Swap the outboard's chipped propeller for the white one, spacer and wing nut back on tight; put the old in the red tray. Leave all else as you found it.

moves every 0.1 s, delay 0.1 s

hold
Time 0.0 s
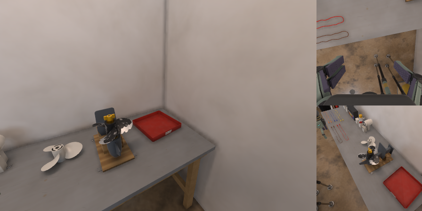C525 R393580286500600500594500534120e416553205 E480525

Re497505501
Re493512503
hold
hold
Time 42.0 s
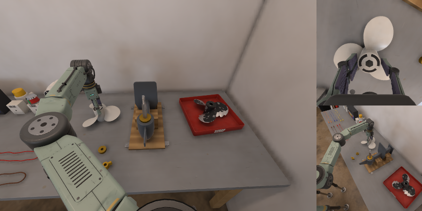C541 R411630387500600500543500410060e428573299 E509541

hold
R500493500
R500485500
R500473500e503486500
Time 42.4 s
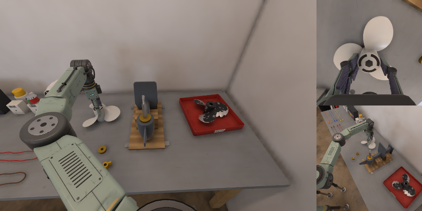C541 R411629387500600500543500410056e428573299 E509541

R501464500e505481501
R502455499500499500500e507478502
R503449499500498500500e510475503
R504447498e511474504
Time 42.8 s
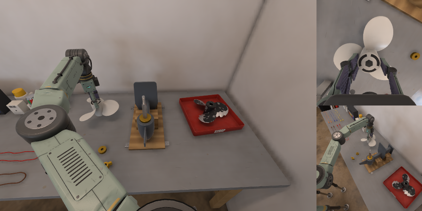C541 R412616387500600500544500410056e430566299 E509541

R506445497500499500500e513474504
R508446495e513474502
R511447494500499500500e513476501
R514449493e513475500
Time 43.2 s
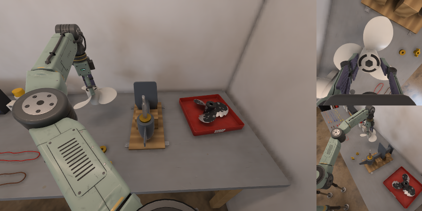C541 R414593386500600500545500411056e435555301 E509541

R515454491500498500500e511477498
R518458490e508479495
R520462489500499500500e506481493
R523466488e504483491
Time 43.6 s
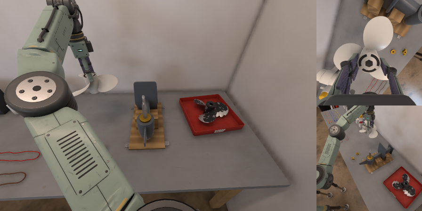C541 R421573382500600500547500412056e440545300 E509541

R525471486500499500500e500485488
R527476485e497486486
R530480483500499500500e495488484
R533484482e495490483
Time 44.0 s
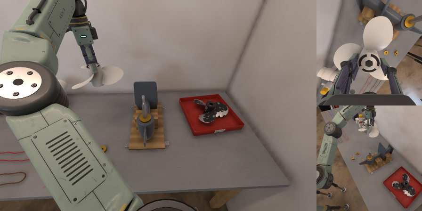C541 R431561377500600500548500412056e439538295 E509541

R535489481499499499500e495491483
R540493479499499499500e492497486
R544496476e489504488
R546499475500499500500e490505490
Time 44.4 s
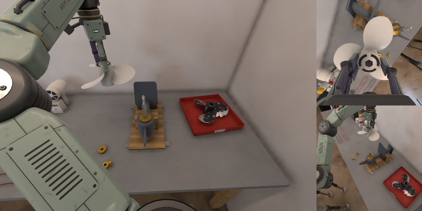C541 R447556368500600500550500413056e436535288 E509541

R548499474500498499500e493504493
R548498474
R545498476499499499500
R540498479
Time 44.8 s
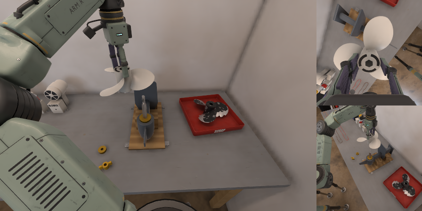C541 R467556357500600501551501414056e433536284 E509541

R531499483
R521499489e500503504
R513499493e500506506
R506499497
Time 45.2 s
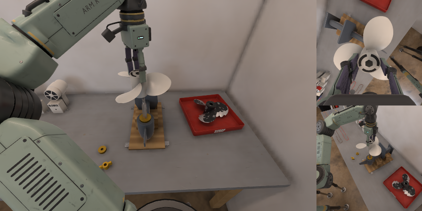C541 R481556350500600500552500414056e433536285 E509541

hold
hold
R500498500
R500499500
R500504499
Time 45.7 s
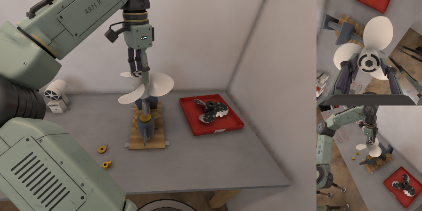C541 R482556349500600500552500414056e434537286 E509541

R500510499
R500517499
R500521499
R500522500e492510498
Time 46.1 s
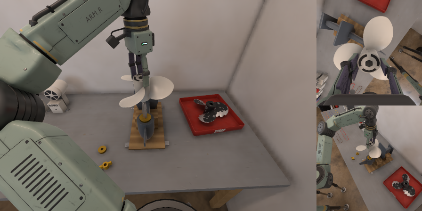C541 R482561349500600500552500414056e432539285 E509541

R500522500e493509498
R500524500e493511498
R500527500e492514499
R500530500e492515499
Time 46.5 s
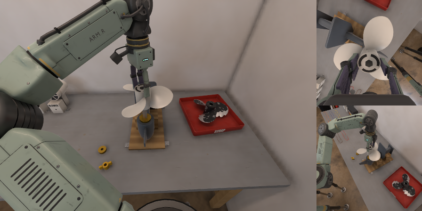C541 R482572349500600500552500414056e428545285 E509541

R500531499e492515498
R500526499e494513499
R500520500500500500517e496510500
R500510500e498505500
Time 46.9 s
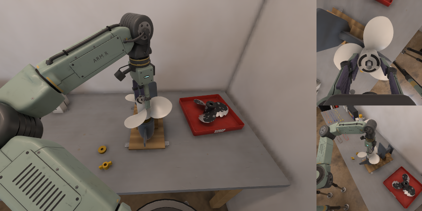C541 R483585348500600500552500414056e425551284 E509541

hold
hold
hold
hold
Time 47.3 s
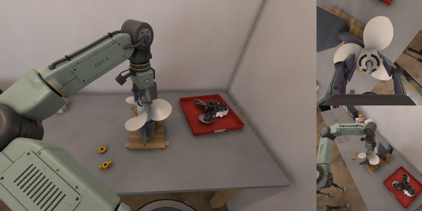C541 R482587349500600500552500414074e424552284 E509541

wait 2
R500488500
R500476500
R500467500e508483501
R498465500500500500486e508482499
